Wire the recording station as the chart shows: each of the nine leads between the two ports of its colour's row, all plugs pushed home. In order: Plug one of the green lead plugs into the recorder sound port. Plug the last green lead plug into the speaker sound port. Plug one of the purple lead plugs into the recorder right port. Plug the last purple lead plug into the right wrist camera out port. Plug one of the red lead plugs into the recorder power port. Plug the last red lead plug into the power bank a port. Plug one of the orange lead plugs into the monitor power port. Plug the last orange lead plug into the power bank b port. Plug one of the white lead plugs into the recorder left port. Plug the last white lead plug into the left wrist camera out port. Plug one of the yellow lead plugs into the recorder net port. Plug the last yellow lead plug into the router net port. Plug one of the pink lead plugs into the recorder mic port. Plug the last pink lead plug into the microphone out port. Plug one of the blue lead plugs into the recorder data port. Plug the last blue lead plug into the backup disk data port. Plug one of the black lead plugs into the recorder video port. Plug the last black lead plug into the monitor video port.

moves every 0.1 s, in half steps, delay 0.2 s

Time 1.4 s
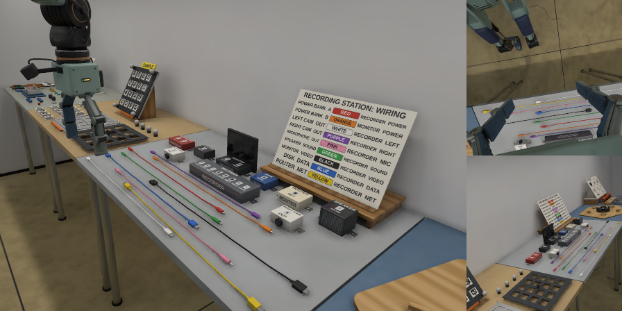C522 R418569424500600500430500571138e396450354

hold
B501501500
B505504499
B509509498
B514514497
B518518496
B522521496
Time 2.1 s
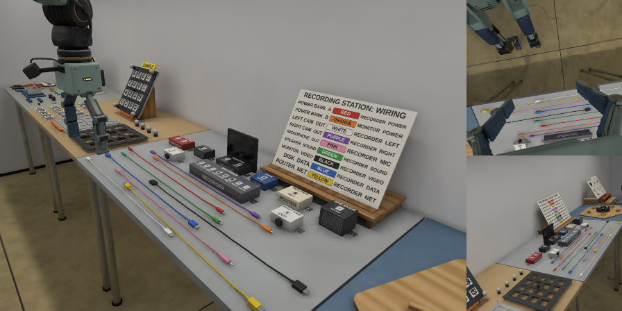C522 R419569427500600501430500572138e396450359

B526524495
B530527494
B533531494
B534533493
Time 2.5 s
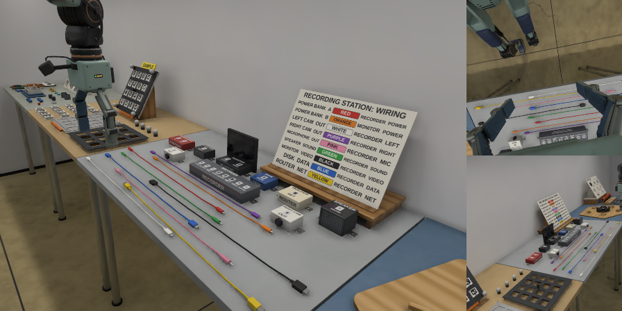C522 R420569441500600500431500573138e397450374

B536534493
B538536493
B539537492
B539537492
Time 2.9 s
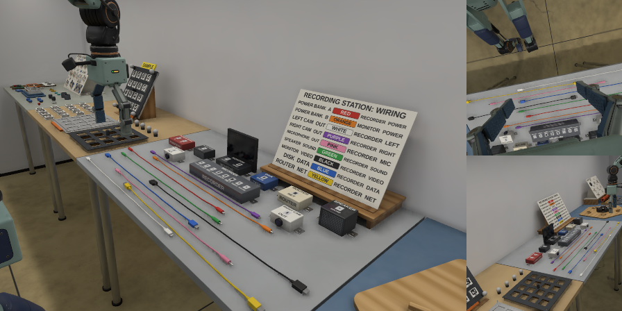C522 R424568461500600500433500574138e399450396

B539536492
B537535493
B536534493
B535533493
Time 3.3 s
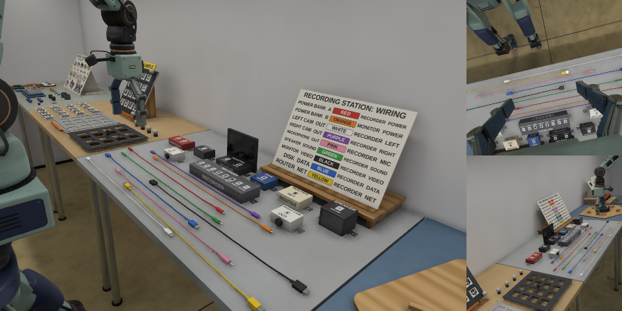C522 R428569484500600500435500576138e401450419

B533531493
B529528494
B525524495
B522521496
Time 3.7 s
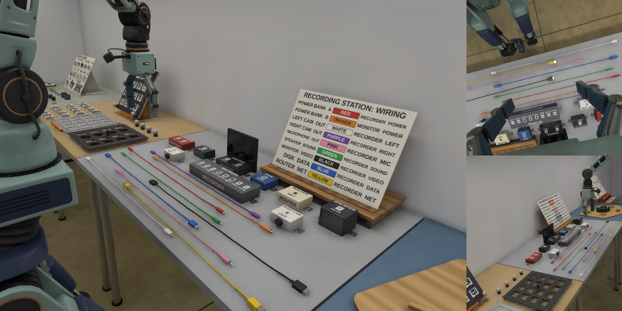C522 R432569504500600500436500577138e404450439

B518517497
B514514497
B510509498
B505505499
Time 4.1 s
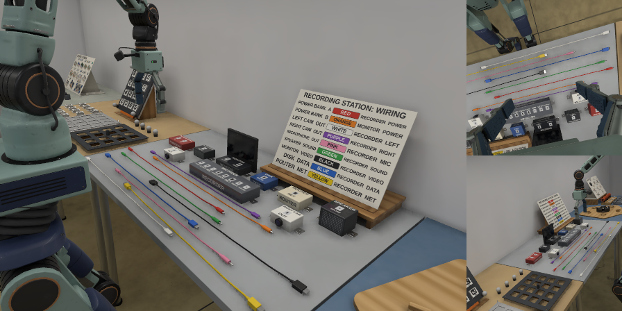C522 R434569516500600500437500578138e405450450

hold
hold
hold
hold
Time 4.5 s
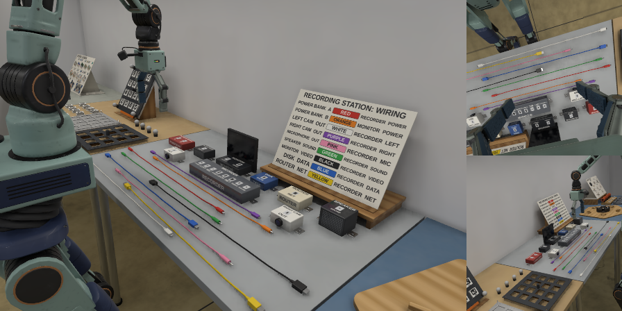C522 R435569519500600500437500578138e406450452

hold
hold
R500504500
R500518500e500518500
R500534500e500534498
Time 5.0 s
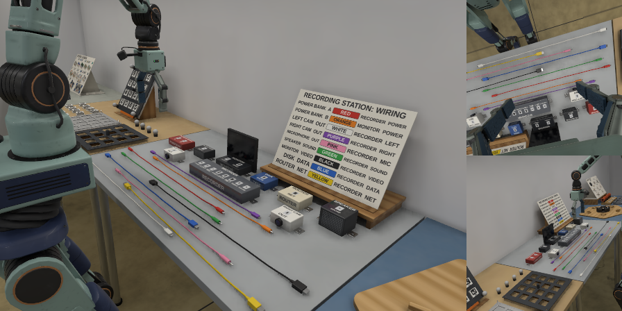C522 R435569519500600500437500578138e406450452

R500536500e500540498
R500528500e500532498
R500514500e500516500
hold
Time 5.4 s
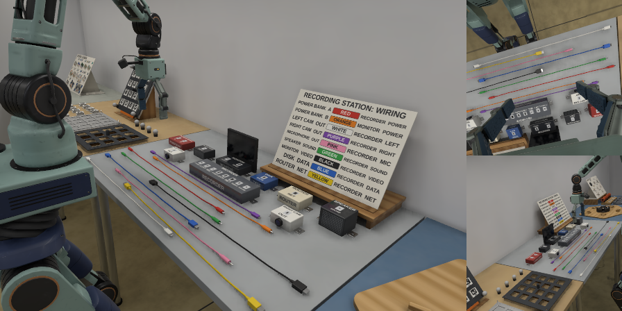C522 R435576519500600500437500578138e406457452

hold
hold
hold
R511506485497494503460
R523514469494484508460
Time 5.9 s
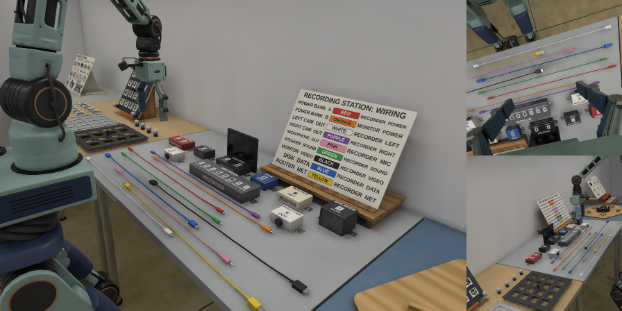C522 R435576519500600500437500578138e406458452

R536520456491474513460
R544524446485468514460
R548526438481460515460
R550528436477454516460
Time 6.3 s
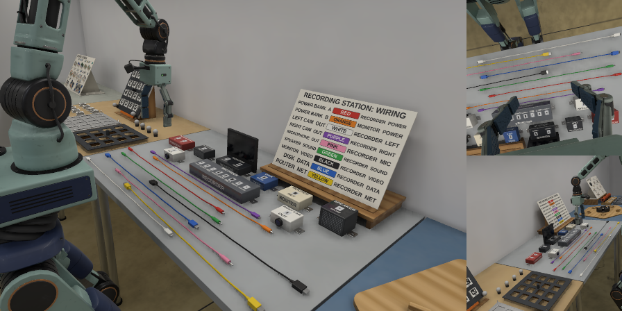C522 R441580511494600494426500568108e411459454

R550530436473452515474
R548530438472452511500
R547528441471450509500
R546528443470450505500
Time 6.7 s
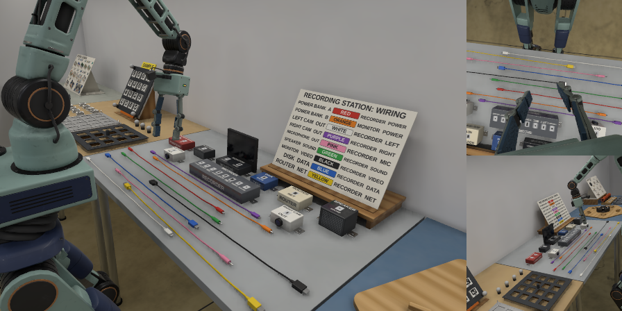C522 R452586498488596473408500539060e422465462

R546530445468450502500
R544530446469450500500
R546532445468450498500
R546532445469450493500
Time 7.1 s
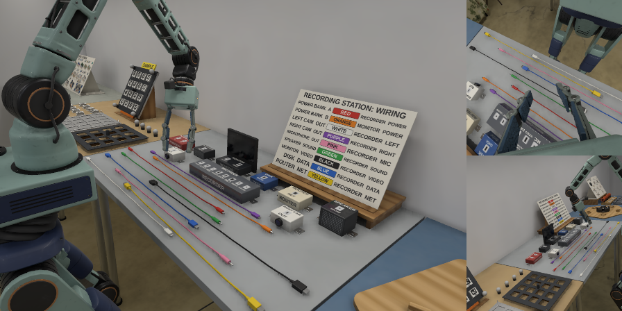C522 R462592485499586449400500501060e428471470

R546536445471450491500
R548540445472450488500
R550548444474452486500
R548554447476456485500
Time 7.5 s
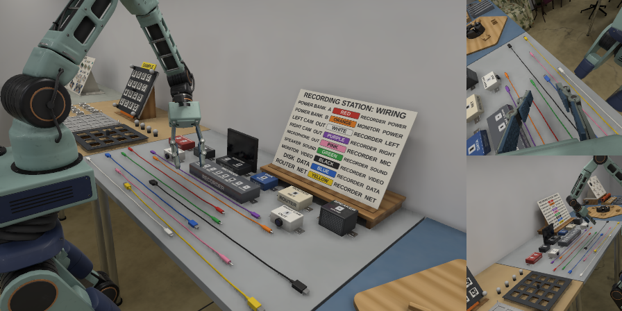C522 R473600472524572435407500464060e429478479

R542554452483466488500
R532550463491476490500
R521540476
R513532484500496498500
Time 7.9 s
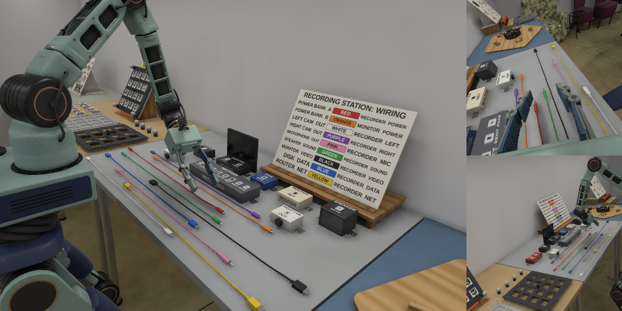C522 R483612461549558435420499439060e430488490

R508522492
R503512497
R500504500502500500500
hold
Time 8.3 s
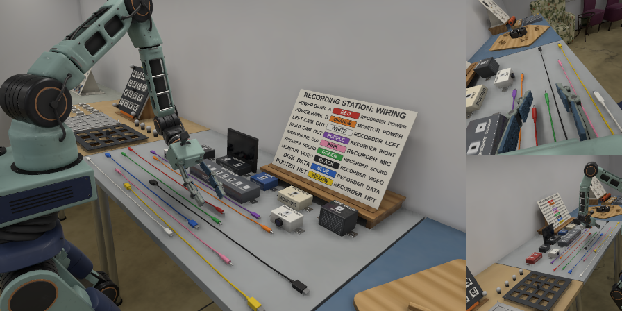C522 R486618458552557436422499437060e432493493

hold
hold
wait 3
R503510495500500500460
R508522492500500500460
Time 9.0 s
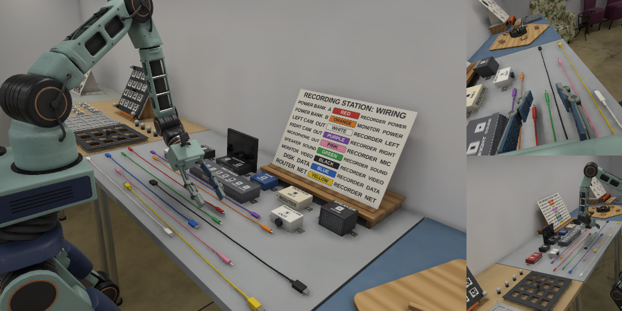C522 R486618458552557436422500437060e432493493

R510530491500500500460
R510534491500498500469
R508534492
R506534492
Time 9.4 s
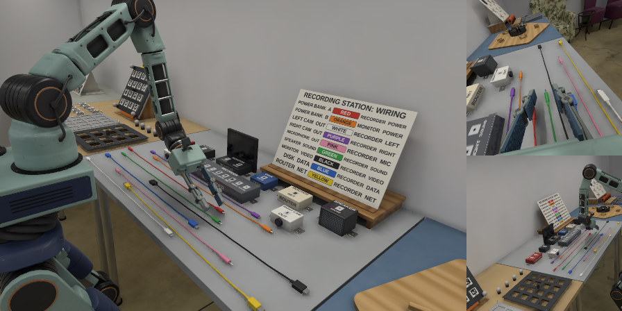C522 R487623456552557436422500437028e434498495

R505528495
R501518498
R500510500
R500506500
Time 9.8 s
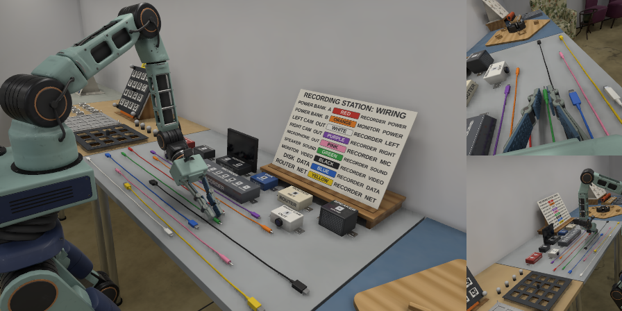C522 R489630455552557437423500436017e436504498

hold
hold
R500500500500500500483
hold
hold
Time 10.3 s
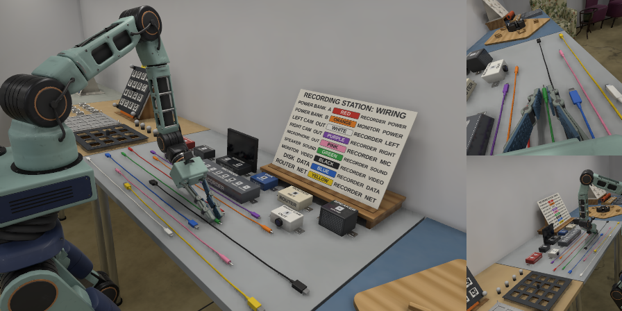C522 R489631455552557437423500436017e436505498

hold
hold
hold
hold
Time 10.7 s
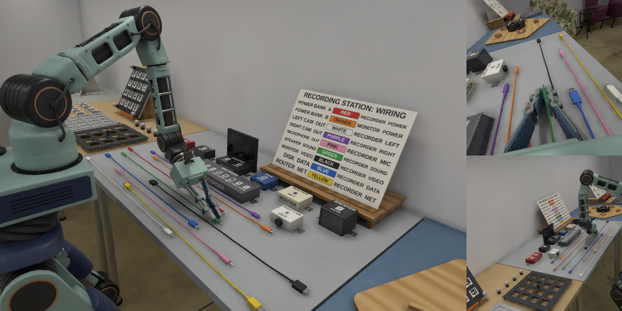C522 R489631455552557437423500436010e436505498

hold
R500480500
R502458501503500503500
R503438503513500511500
R507430504523502519500
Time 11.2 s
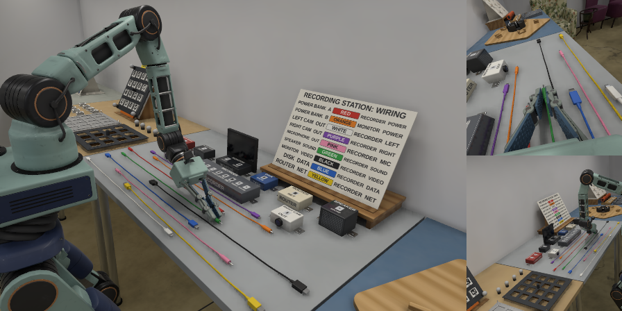C522 R489628455552557437423500436010e435500496

R511424510533502527500
R516426515539502533500
R521430519542502537500
R527438524542500535500
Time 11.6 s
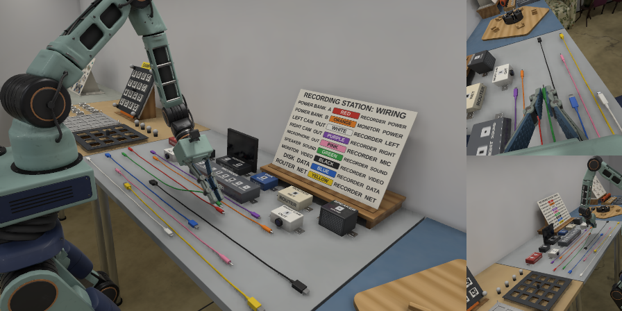C522 R490612457541577450423500436010e434475470

R533446533544500536500
R538456538544500536500
R544464543546500536500
R547470546546500536500
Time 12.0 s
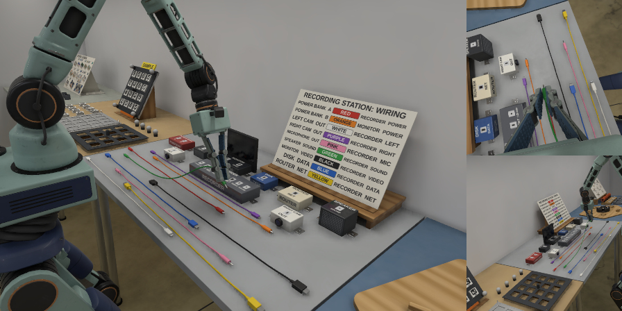C522 R496599464517596478422499437010e437467445

R549476549546500536500
R550482551548500535500
R555488554548500533500
R557500554546502534500
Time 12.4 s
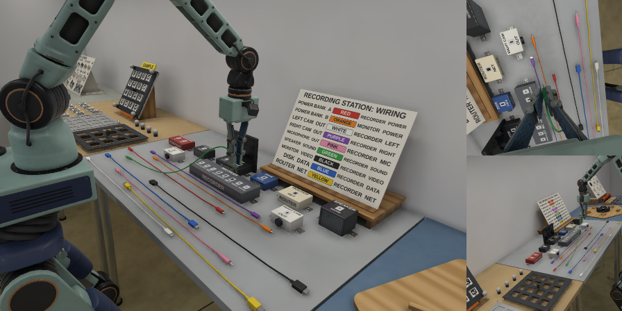C522 R507592474491599509423499437010e452475431

R541538539541502531500
R523574525535500526500
R509584512524500515500
R503576503510502506500
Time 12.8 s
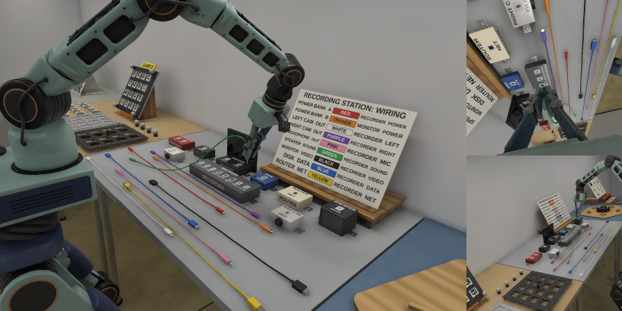C522 R517596484468587538423499436010e471498424

R498556500
R498540500
R500524500
R500514500
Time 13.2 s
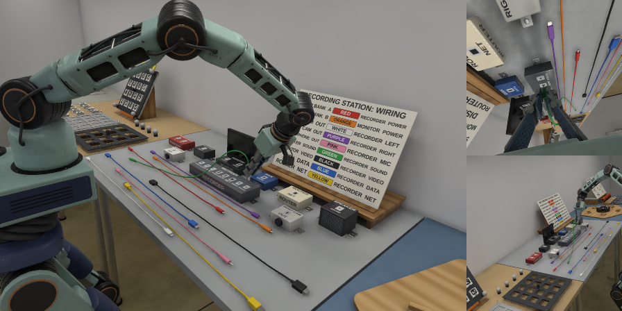C522 R517610485464582545422500437010e475507422

R500506500
hold
hold
hold
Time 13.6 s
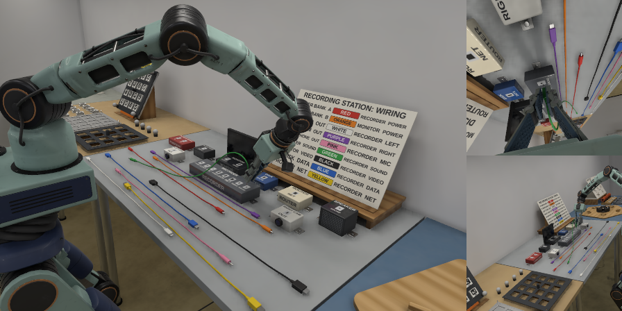C522 R517613485464582545422500437010e476508422

hold
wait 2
R500500508
R500502515500500498500
R499502513
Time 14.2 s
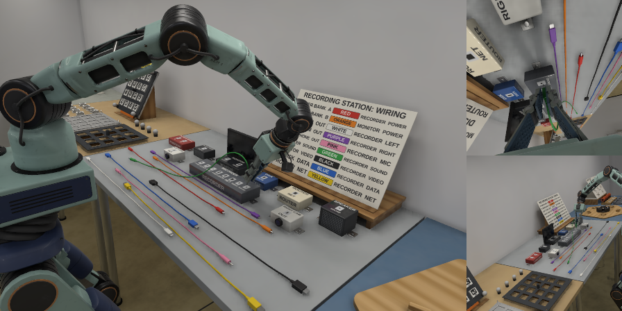C522 R517613485464582545422500437010e476508422

hold
R500502500
R500506500
R500510500
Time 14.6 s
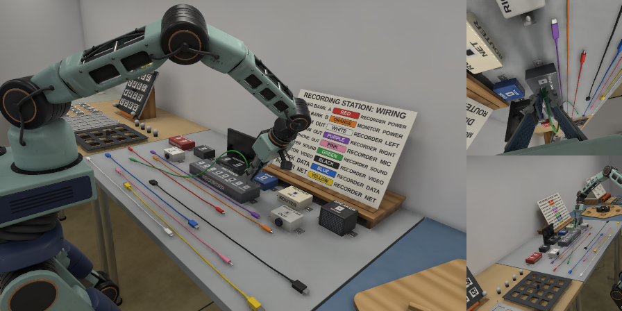C522 R517613487465582544422501437010e476508423

R502510500
R500510500
R500510500
R500512498
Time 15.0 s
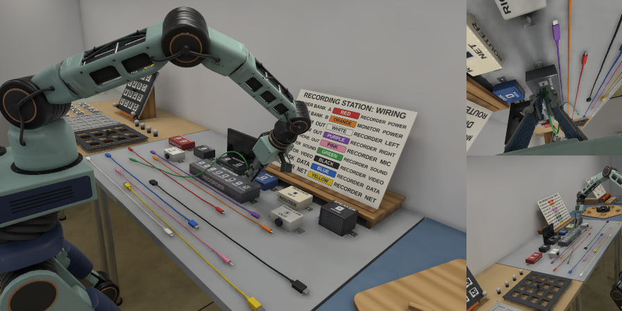C522 R517615487464582544422500437010e476509423

R500512500
hold
R500506500
hold
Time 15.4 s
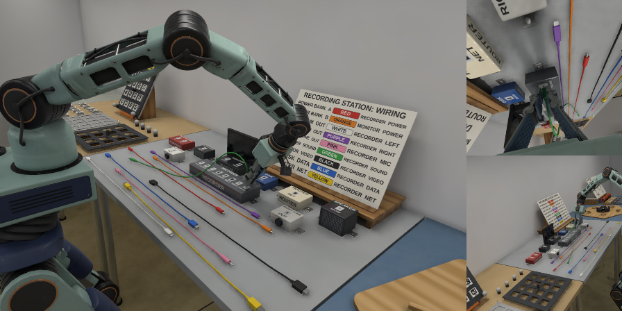C522 R517617487464582544422500437010e477511423

hold
R502510500
R502516500
R500520500498500500500
R500524500
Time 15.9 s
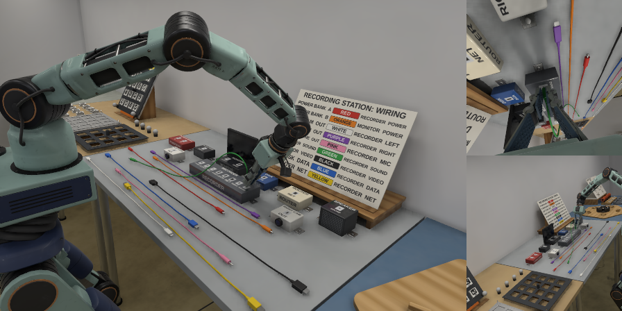C522 R517618487464582545423500437010e477512423

R500520500
hold
R500506500
R500498500
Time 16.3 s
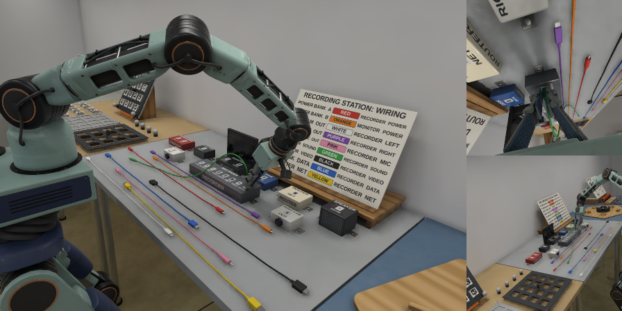C522 R517619487464582545423500437010e478513424

hold
R500496500
hold
hold
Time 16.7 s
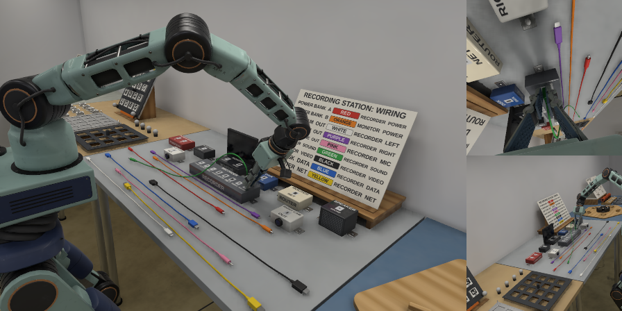C522 R517619487464582544422500437010e477512424

R500498500500500500514
R500498500500500500508
hold
hold
R500500500
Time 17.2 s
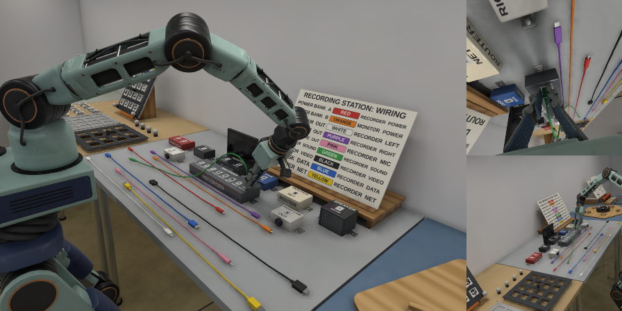C522 R517618487464582544422500437018e477511424

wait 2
R508482490
R514460482
R518436475497510497500
R519420477490522494540
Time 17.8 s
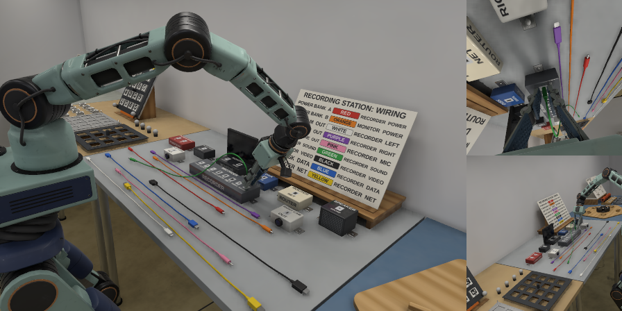C522 R518616486464582544422500437018e477510423

R505410488484532492540
R487414507479540489539
R460438529477546489500
R437466545475548492500
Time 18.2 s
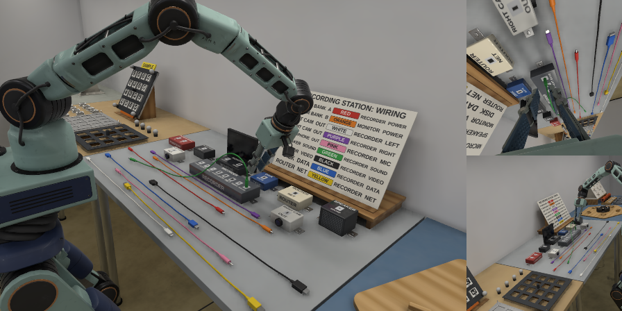C522 R521598482477588542412500453038e464489424

R427486553474550494500
R426494551470550497500
R430498549471550501500
R432500548472550503500
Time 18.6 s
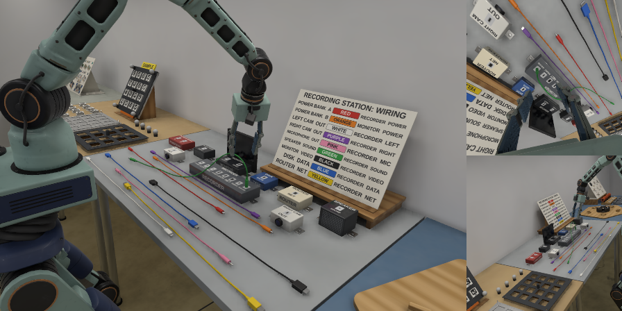C522 R506591491497596529401501489060e445471438

R433502546470552505500
R433504546471552509500
R434506548474552511500
R431506546474554513500
